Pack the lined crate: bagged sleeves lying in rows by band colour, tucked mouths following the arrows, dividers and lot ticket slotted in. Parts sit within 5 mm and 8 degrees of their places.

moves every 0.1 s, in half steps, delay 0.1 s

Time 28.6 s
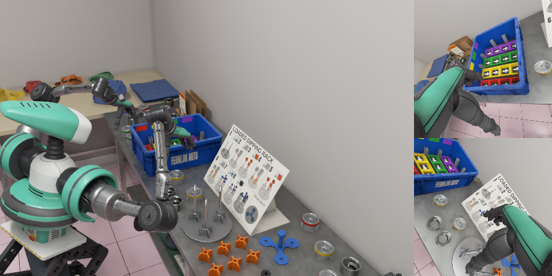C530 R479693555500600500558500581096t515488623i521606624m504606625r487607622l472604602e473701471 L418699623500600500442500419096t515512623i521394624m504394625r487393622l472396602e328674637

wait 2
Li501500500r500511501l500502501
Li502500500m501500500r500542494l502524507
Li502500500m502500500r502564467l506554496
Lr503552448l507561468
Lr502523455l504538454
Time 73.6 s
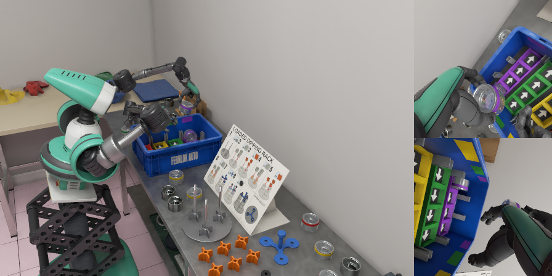C530 R463722665582549470535498594074t515502625i523591626m507591626r490540566l479539559e456673587 L482704687465593509410468471060t516490625i524417625m506415625r490457555l478458551e403681704

R543426520493490486500 L524484430500500500500
R563432523495494493500 L516490458
R564440523499496496500 L506492481
R550458516
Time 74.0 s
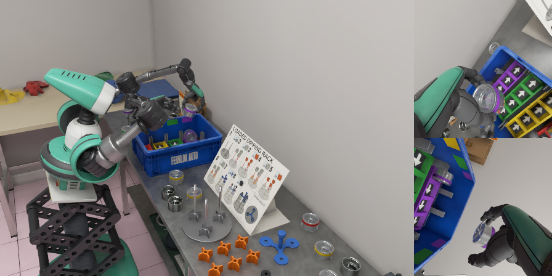C530 R470707668589538476526501597074t515502625i523591626m507591626r490540566l479539559e455669582 L488701671464593509410468472060t516490625i524417625m506415625r490457555l478458551e410679690

R529474509
R512488503
hold
Lt499481498
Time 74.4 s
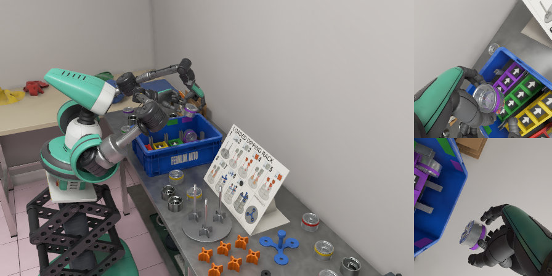C530 R478700671590537477525500597074t515502625i523591626m507591626r490540566l479539559e456669580 L488701670464593509410468472060t516490625i524417625m506415625r490457555l478458551e410679689

hold
hold
hold
hold
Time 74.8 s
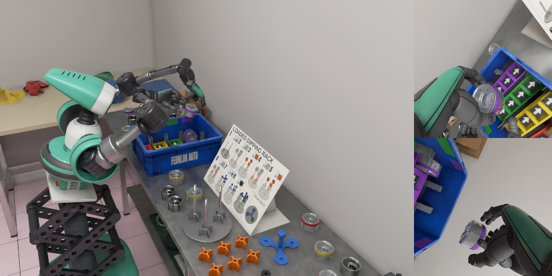C530 R478700670590537477525500597074t515502625i523591626m507591626r490540566l479539559e456669580 L488701670464593509410468472060t515490625i524417625m506415625r490457555l478458551e410679689

R498500500
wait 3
R509502504e498498502
R521506507 Lt501481498
R536510506
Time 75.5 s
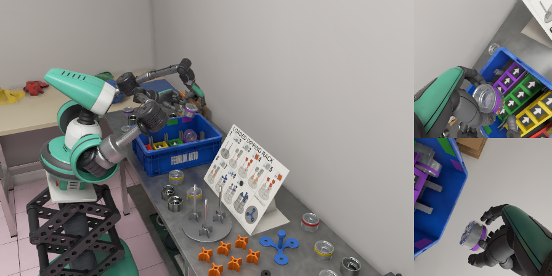C530 R479701671590537477525500597074t515502625i523591626m507591626r490540566l479539559e456669580 L488701670464593509410468472060t515490625i524417625m506415625r490457555l478458551e410679689

R544514506
R536512502
R521508499t500502500i500498500m500497500
R507500495500500498500t500505500i500496500m500495500
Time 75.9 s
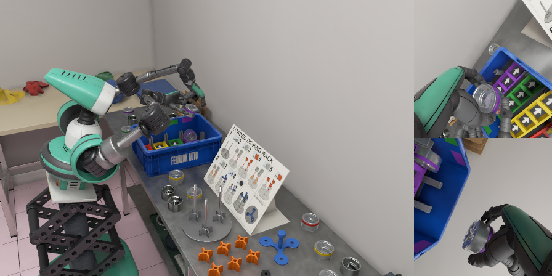C530 R487704672590537477525500597074t515502625i523591626m507591626r490540566l479539559e458672579 L488701670464593509410468472060t515490625i524417625m506415625r490457555l478458551e410679689

R500498498
Rt500504500i500496500m500495500
Rt499500500i500496500m500495500
Ri500496500m500495500
Ri500496500m500500499
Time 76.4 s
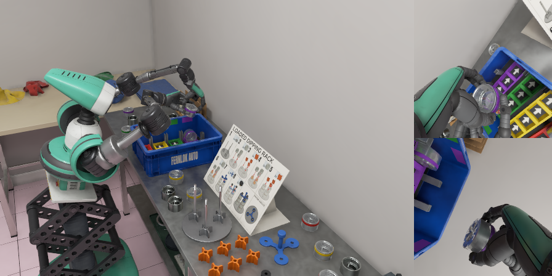C530 R487704672590537477525500597064t515505624i523585626m507584626r490540566l479539559e458672579 L488701670464593509410468472060t515490625i524417625m506415625r490457555l478458551e410679689

Ri500496500
Ri500496500
Rt500506500i500498500m500496500
Rt501520499i500492499m499490499r500500498l500500498 Lt502481498m500510498
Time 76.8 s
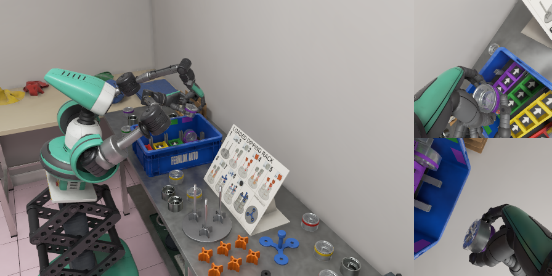C530 R487704672590537477525500597064t515505624i523583626m507584625r490540566l479539559e458672579 L488701670464593509410468472060t515490625i524417625m506415625r490457555l478458551e410679689

Rt502533496i499485498m499484497r500500497l501500497
Rt502536494i499483497m499483496 L498500498t501485499i499508500m500507499
Rt502537493i499482497m500482496r500500497l501501497 Lt500495500i500503500m500502500
Rr500500497 Lt500501500i500499500m500499500
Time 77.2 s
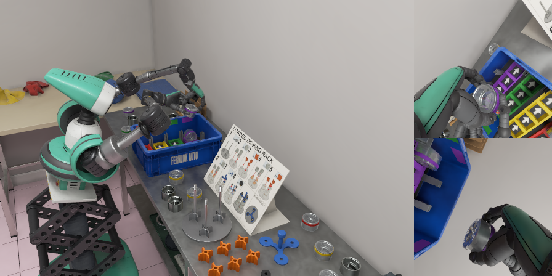C530 R487704672590537477525500597059t516507625i524581625m506582625r490540563l479539556e458672579 L488701670464593509410468472060t515491625i524416625m506415625r490457555l478458551e410679689

Rl500500498 Lt500501500i500499500m500499500
Rr500500497l500500498 Lt500502500i500498500m500498500
Lt500502500i500498500m500498500
Ri498482497r500501497l500501498 Lt500504500i500496500m500496500
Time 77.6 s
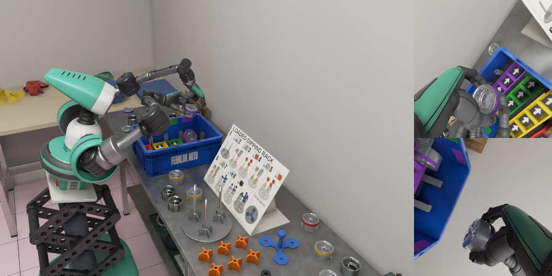C530 R487704672590537477525500597059t516508625i524582625m507582625r491540559l479540554e458672579 L488701670464593509410468472065t515493625i524414625m506412625r490457555l478458551e410679689

Lt500503500m500498500r500501501l500501501
L500498500r500501502
Rt500536493r499501499l500501499 L502492500r500502506l501502505
R498500500 L502484498r500501504l501501504
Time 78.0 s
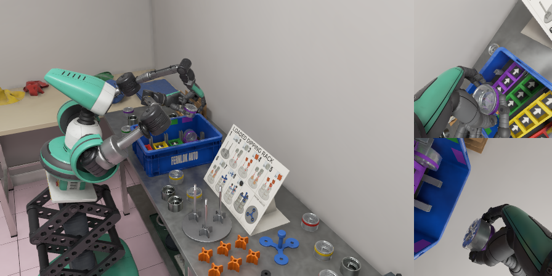C530 R487704672590537477525500597059t516508625i524582625m507582625r490541557l479541552e458672579 L488700670464593509410468472070t515496625i524411625m506410625r490458558l478459552e410679688

R498508502503502503500 L505478497r500502507l501501506
R494524507509504506500r500501499l500501499 L505476497500500498500t500502500i500498500m500498500r500501505
R491550514518508512500e505516522 L494478501500500492500l500501504
R489576520525512516500 L480476506496498483500r500500502l500500502
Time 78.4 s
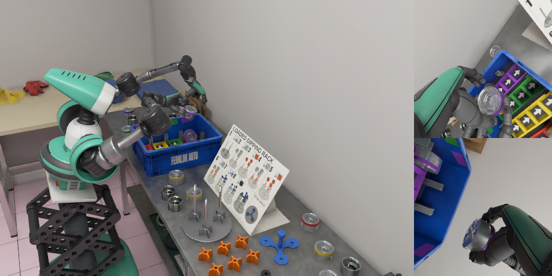C530 R487710673587543477528495596059t516508625i524582625m507582625r490542556l478542551e459675581 L489696670466594509409470472073t515497625i524410625m506409625r490460565l479461559e410677686

R488590524532516522500 L460472511493498470500l500500501
R488594524537518525500 L445470516491498461500e424494616
R494578517541518526500 L434478528491498461500
R503556507541520526500 L430492544493498470500
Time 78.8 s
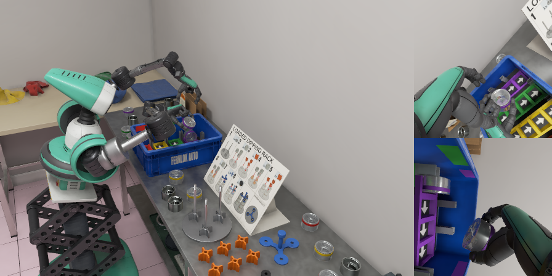C530 R485730678576562480542476588059t516508625i524582625m507582625r490542556l478542551e463686587 L480691674490599503404492472074t515498625i524409625m506408625r490460566l478461560e396676708

R513534497543520528500e517538488 L432518564494500480500
R520520492543520528500e519528472 L436538582496500491500
R521514488543520528500 L439550595
R521520488543520528500 L441556597
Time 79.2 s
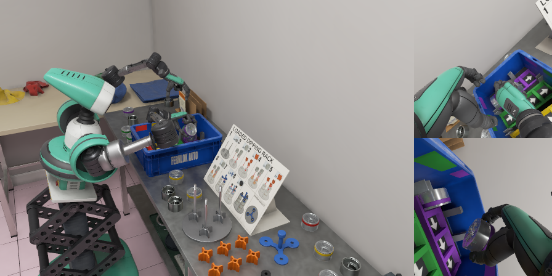C530 R487736677562578490558463572059t516508625i524582625m507582625r490542556l478542551e466691585 L468696687501600500404501471074t515498625i524409625m506408625r490460566l478461560e383682723

R525520489543520528500 L444560594e413550550
R525524487543520528500e516538465 L447570586e414548542
R525528489537518525500e512534468 L456584576e421550531
R523530491530516519500 L465596564e427548522
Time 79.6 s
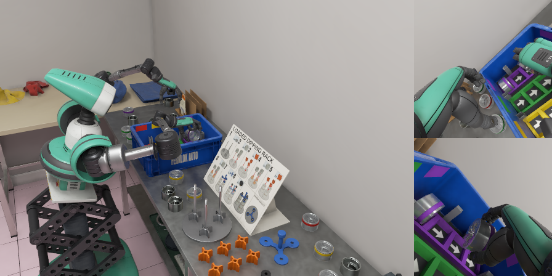C530 R493743676544589510577457547059t515508625i524582625m507582625r490542556l478542551e470702576 L457713708500600500404500471074t515498625i524409625m506408625r490460566l478461560e361696736

R516530493521510515500 L469608554
R511524496512506509500 L472614551
R506508501 L475608548
R500502500 L476604542
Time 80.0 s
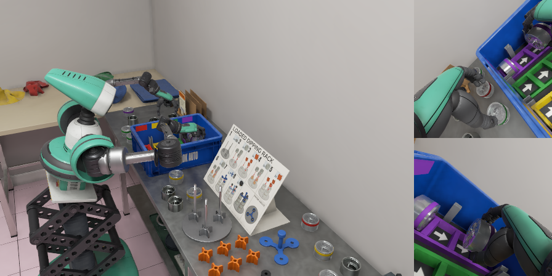C530 R495748675538591518582458538059t515508625i524581625m507582625r490542556l478542551e471706573 L452733718500600500404500471074t515498625i524409625m506408625r490460566l478461560e351704738

L480584532
L487560522
L493534511
L497514503
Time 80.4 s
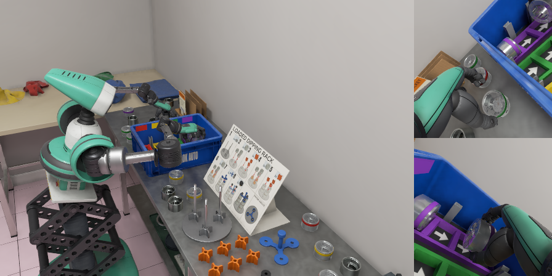C530 R495749675538591517582458538059t515508625i524581625m507582625r490542556l478542551e471707574 L448750725500600500404500471074t515498625i524409625m506408625r490460566l478461560e343711738

hold
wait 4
R500494500
hold
R498494500502500500500
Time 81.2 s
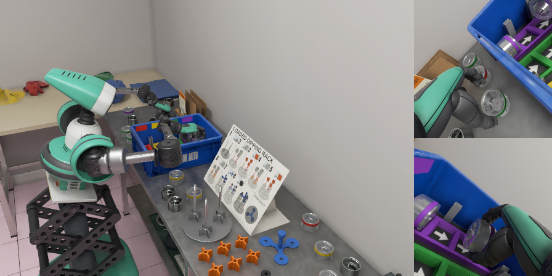C530 R495748675538591517582458539059t515508625i524581625m507582625r490542556l478542551e471707574 L448750725500600500404500471074t515498625i524409625m506408625r490460566l478461560e342711738

hold
hold
R502506498502502500500 L498512500
R509518498505506503500 L498526502
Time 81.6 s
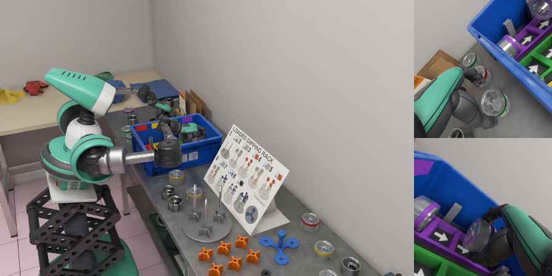C530 R495748675538591518582458538059t515508625i524581625m507582625r490542556l478542551e471707573 L448750725500600500404500471074t515498625i524409625m506408625r490460566l478461560e342711738

R513534499509506504500e500516500 L497542503
R514540501509506504500 L498546502
R510534500 L496536501
R504522501502502500500t502527496i498486498m500486497r500501500 L498520500t500499500i500503500m500503500
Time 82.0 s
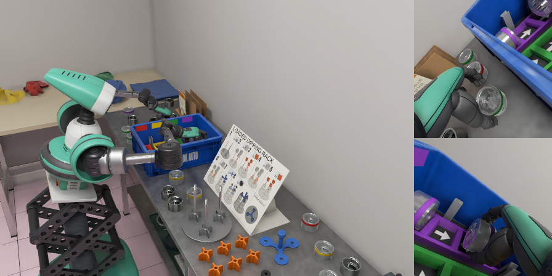C530 R498755675537591521585458533059t515508625i524581625m507583625r490542556l478542551e471710573 L448757725500600500404500471074t515498625i524409625m506408625r490460566l478461560e342712738

R500508500t501509500i499495500m500495500 L500506500502500498500t500496500i500506500m500505500
Rt500499500i500501500m500501500r500499500 Lm500505500
Ri500502500m500502500r500499500 L498500500500500500500t500496500i500506500m500505500
Rt500499500i500502500m500503500 Lt500497500i500501500m500505500
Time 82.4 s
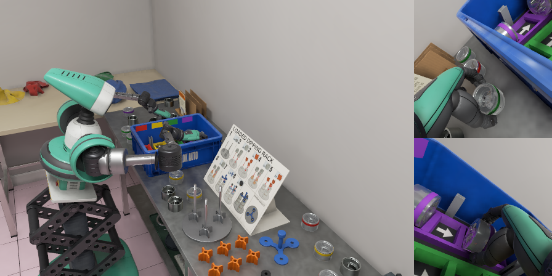C530 R498758676537590522585457531062t515506624i523582625m507582625r490543556l478542551e471712574 L448760725500600501404500471067t515495625i524413625m506412625r490460566l478461560e341713738

Rt500499500i500502500m500504500 Lt500497500m500505500
Rt500498500i500503500m500505500 Lt500501500i500501500m500501500
Rm500506500 Lt500494500i500505500m500503499r500500499
Rm500506499 Lt500486500i499508500m500506499r500500497l501500497
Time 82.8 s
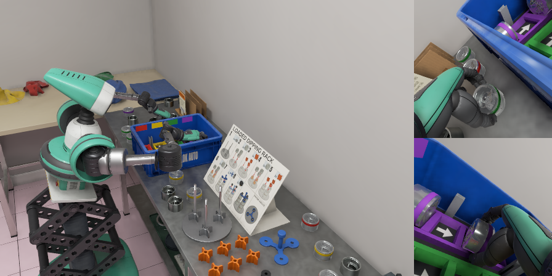C530 R498758675537590522585458532066t515504624i524585625m507584626r490542556l478542551e471712574 L448760725500600500404500471064t515494625i524415625m506415626r490460566l478461560e341713738

R502498500m500506499 Lt501480499i499510500m500509499
Rm500506499 L500496500m500509499r500500497
R500490500m500506500 L500490500t501481498i499510499m500510498r500500497l501500498
R496478499m500506500 L502478498l501500498
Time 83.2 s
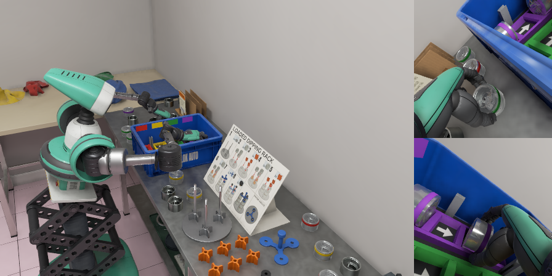C530 R498758675537590522585458531068t515503624i524587625m507586625r490542556l478542551e472712574 L448760725500600500404500471060t515492625i524417626m506416625r490460562l479461557e341713738

R495468497t500502500m500502500r500498510l501497509 L506456501r500500497l500500498
R491464494t500501500m499500500r500499507l501498506 L512434503r500500497l500500498
R493468494i500501500e499480496 L522412509
R493474496t500499500i500503500m500501500r500500502l500500502 L532398513r500499498l500499498
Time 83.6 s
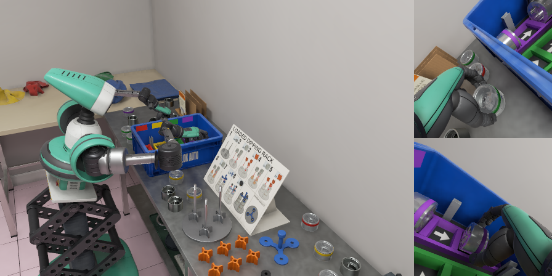C530 R497751675537590522585458532069t515504624i524587625m506590625r490540563l479540557e471709573 L450751726500600500404500471060t515492625i524417625m506417625r490460559l479461554e344710738

R490478498493498496500t500498500i500504500m500502500 L541388518e553462500
R484478496486496491500r500500502 L547384517e558458497
R475468492475492482500i500502500l500499501 L549380518r499499499l500499499
R466454488467488474500 L552384514
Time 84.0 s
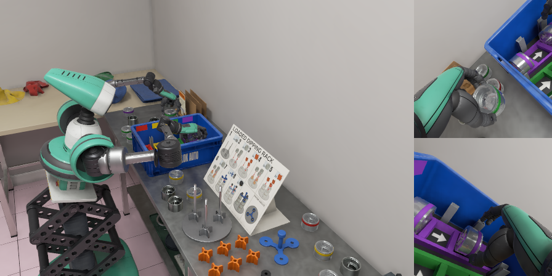C530 R495747674541590516582456536074t515502624i524591625m506591625r490540565l479540559e471705574 L459728730500600500404500472060t515492625i524417625m506417625r491459558l479460552e357702737

R458446486462486471500e487444522 L562402500502500502500
R456444486458486470500e482436525 L574424482t500481498r500499499l500499499
R457444484456486467500 L589450461503500505500
R458444484456486467500 L600472447505500507500
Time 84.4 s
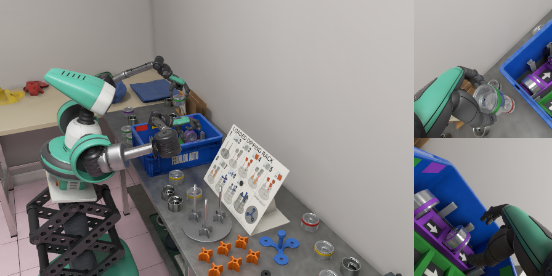C530 R487735671558582496568454557074t515502624i524591625m506591625r490540566l479539559e468693579 L472710728498600500404498472060t515492625i524417625m506417625r490458557l478458551e376694731

R457444484456486469500 L609486437504500509500
R457444484456486469500e488470509 L612490433504500509500e616468408
R457444484458486468500e470444516 L603490429504500509500e609470392
R458448486458486468500e464434514 L585488425506500510500e598476379
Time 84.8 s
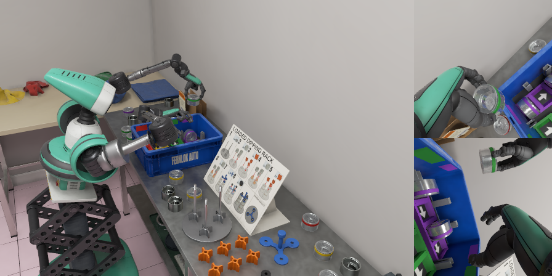C530 R480724668573565482553461575074t515502624i524591625m506591625r490540566l479539559e465686581 L492707717491600501404492472060t515492625i524417625m506417625r490458556l478458551e394689718

R464446498456486467500e461438518 L548486415506500512500
R469456511456486469500e466458525 L514486405505500513500
R480462532458486468500e463466537 L481484397504500517500
R490468545460486470500 L457482392506500520500
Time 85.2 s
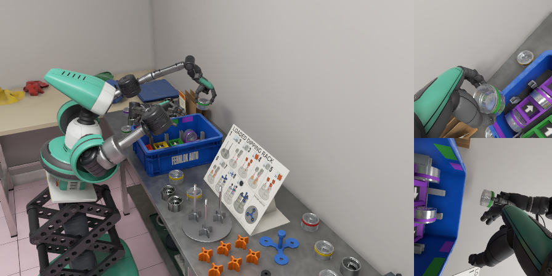C530 R473713667588540473537478590074t515502624i524591625m506591625r490540566l479539559e457674586 L503705699482598504405484472060t515492625i524417625m506416625r490458556l478458551e410684696

R502472535465488473500 L447484393506500518500
R513474515472490479500 L447484400504500517500
R520480492481492485500 L459488421503500515500
R521486478489496493500 L472490442502502511500
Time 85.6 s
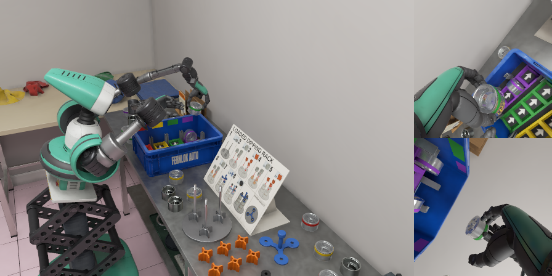C530 R474706674595516474527496596074t515502624i524591625m506591625r490540566l479539559e452670591 L492702678470595508408473471060t515492625i524417625m506416625r490458556l478458551e410681692

R515492481497498497500 L484494470501500506500
R504496491 L492496488499500504500
hold
hold
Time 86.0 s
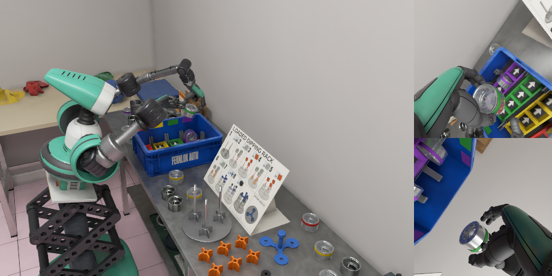C530 R477704670596511475525500597074t515502624i524591625m506591625r490540566l479539559e453668586 L488701670464593509410468471060t515492625i524417625m506416625r490458556l478458551e410680689

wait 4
R500500500
hold
hold
R498500500 Lt502481498r500499499
hold
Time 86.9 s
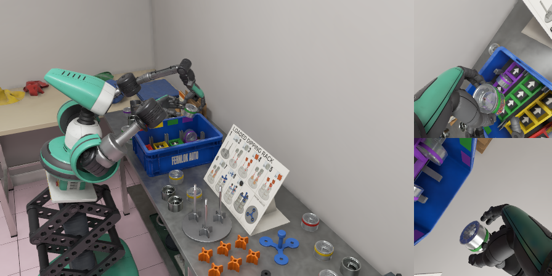C530 R477704671596511475525500597074t515502624i524591625m506591625r490540566l479539559e453669586 L488701670464593509410468472060t515492625i524417625m506416625r490458556l478458551e410680689

R500500500
R508500502
R518502504
R530502505e503502495
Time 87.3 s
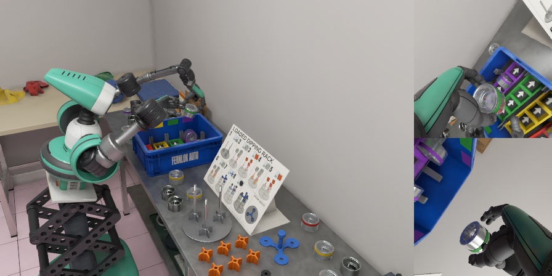C530 R478705671596511475525500597074t515502624i524591625m506591625r490540566l479539559e453669586 L488701670464593509410468472060t516492625i524417625m506416625r490457556l478458551e410680689

R536504502e506502493 Le495494497
R531502501
R521502499t500503500i500497500m500497500 Lt499481498
R509500498t500505500i500495500m500495500
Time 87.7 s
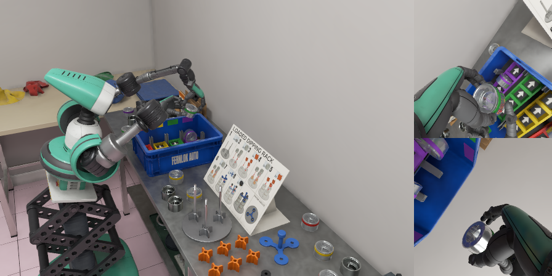C530 R485706671596511475525500597074t515502624i524591625m506591625r490540566l479539559e455670584 L488701670464593509410468472060t516492625i524417625m506416625r490457555l478458551e410679689

Ri500495500m500495500
Rt500505500i500495500m500495500
R498498500t500504500i500495500m500495500
Rt500499500i500499500m500495500
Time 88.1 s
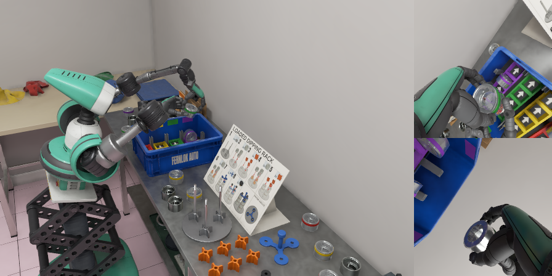C530 R486706671596511475525500597064t515507624i524586625m506586625r490540566l479539559e455670584 L488701670464593509410468472060t515492625i524417625m506416625r490457555l478458551e410679689

Rt500506500i500497500m500497500
Rt501521499i499491500m500492499r500500498l500501498
Rt502534495i499484499m500486497r500500497l501500497
Rt502536493i499483498m500484496l501501497
Rt502536493i499481498m500482496r500500497l501501497 L498498500t501486499i500507499m500507499
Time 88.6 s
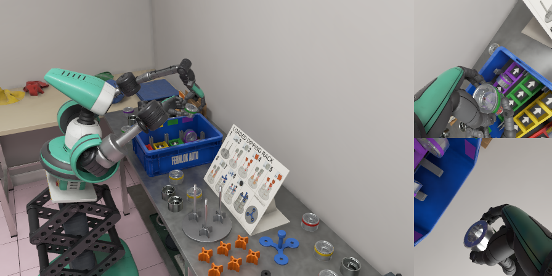C530 R486706671596511475525500597060t515509625i524584625m506584625r490540563l479539557e455670584 L488701670464593509410468472060t515492625i524417625m506416625r490457555l478458551e410679689

Rr500500497 Lt500495500i500502500m500502500
Rl500500498 Lt500501500i500499500m500499500
Rr500500497l500500498 Lt500501500m500499500
Lt500502500i500498500m500499500
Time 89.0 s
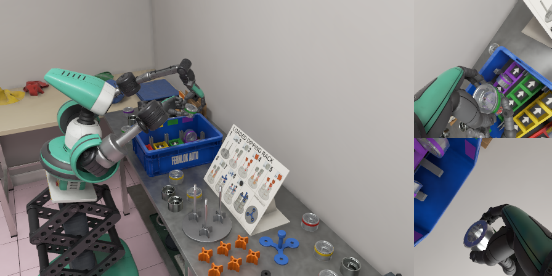C530 R486706671596512475525500597060t515509625i524584625m507584625r490540560l479540554e455670584 L488701670464593509410468472063t515493625i524415625m506415625r490457555l478458551e410679689

Rr500501497l500501498 Lt500502500i500498500m500498500
Lt500504500i500497500m500497500
Lt500502500
Rr499501499l500501499 Li500497500r500502502l500501502
L500492498r500501503
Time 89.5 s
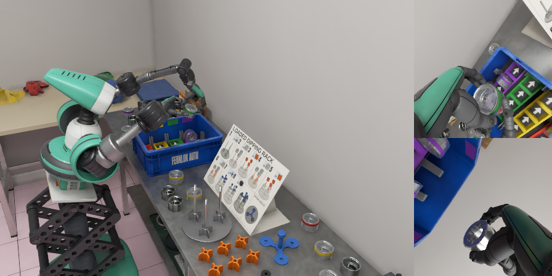C530 R486706671596512475525500597060t516509625i524584625m507584625r491541557l479541552e455670584 L488701670464593509410468472069t515496625i524412625m506412625r490457555l478458551e410679689

R498498498 L502486498r500502507l501502506
R493504496503504503500r500501499l500500499 L504480499l500501503
R485512493506508508500 L505478507t500502500i500498500m500497500l501502504
R472526487512514517500 L498482528r500500502l501501503
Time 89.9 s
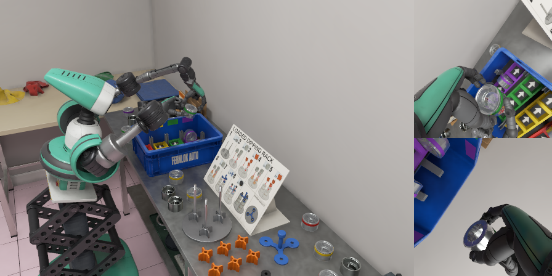C530 R485707671596513475526499597060t516509625i524584625m507584625r490542556l478542551e455670584 L489699670464593509410468472070t515496625i524411625m506411625r490459562l478460556e410678686

R463540483519518525500 L487488555m500498500r500500502l501501503e485492529
R463548483526524531500 L479494583r500500502e473494555
R475544486529528533500 L471494606r500500502l500500501
R499528494529530535500 L468496620l500500501
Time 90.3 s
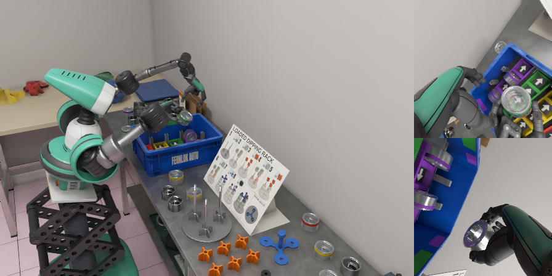C530 R478717667587535464541491591060t516509625i524584625m507584625r490542556l478542551e458676589 L486696683464593509410468472074t515498625i524409625m506409625r490460565l479461559e406677695

R525516500528530537500e516528500 L467496624
R541510499528530537500e516524491 L467496624
R542516495530530538500e520528486 L465496623
R530530484531530536500e522534483 L457502617500500498500
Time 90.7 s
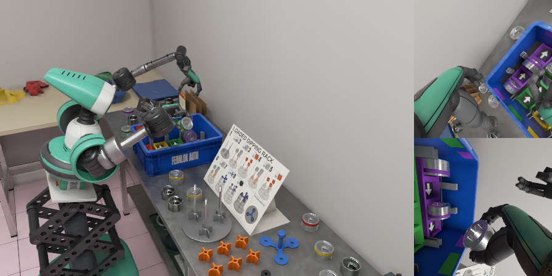C530 R482722666565564458563487577060t516509625i524584625m507584625r490542556l478542551e462682587 L480695710464593509410468472074t515498625i524409625m506409625r490460566l479461560e399679707

R518544475529530535500e527540473 L448508609
R509554471529528535500e528540467 L433518595499500494500
R505556468529528535500 L417524584498500489500e403524584
R501560467527528535500 L405536575497500487500
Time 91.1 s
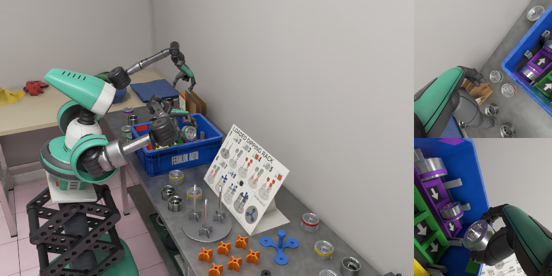C530 R485733662536586464580490559060t516509625i524584625m507584625r490542556l478542551e467691581 L469698732468594509408471472074t515498625i524409625m506409625r490460566l479461560e384684723

R502558472526526531500 L398538569497498487500
R501552478519518523500 L394544568497498487500
R502540484513512515500 L396542568495500487500
R499524494506506508500 L396542568495500487500
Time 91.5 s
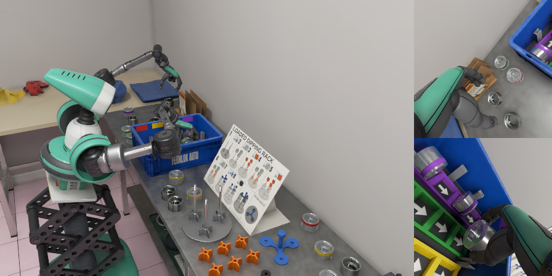C530 R485745657515595474590498544060t516509625i524584625m507584625r490542556l478542551e470698574 L451706745476597507407479472074t515498625i524409625m506409625r490460566l479461560e365691733

R498510498 L394542568495498487500
L394542568497498487500
L396544568497500487500
L399546565497500487500
